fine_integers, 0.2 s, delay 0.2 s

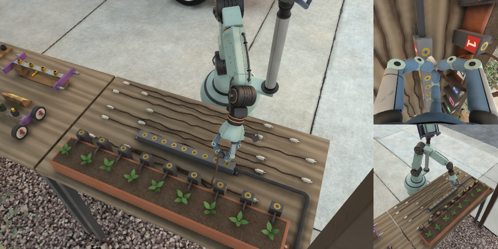R 466 177 943, 43 -2 -90, 79 -47 39, 9, tips 0 -12 130, 11 5 133, -11 6 133. Base. Camera 1095 350 1908, -57 -30 -77, -43 90 -3
46602,17714,94271,24391,14636,5422,852,0,-1245,13045,1065,537,13297,-1091,590,13287,0,0,0

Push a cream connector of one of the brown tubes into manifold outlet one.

46683,18007,92854,24391,14631,5422,0,0,-889,12932,215,137,12650,-137,97,12652,5,0,0
